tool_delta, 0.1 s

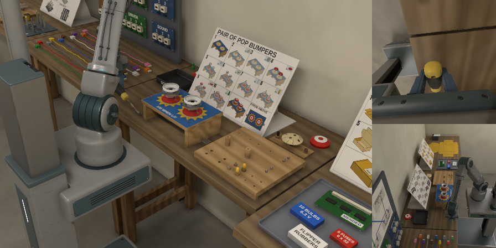R -268 793 1539, 11 99 -13, 77 0 64, 32. Base. Camera 821, 1 53 85, 100 -1 0

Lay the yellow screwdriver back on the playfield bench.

R512500521500510500495 B500500500
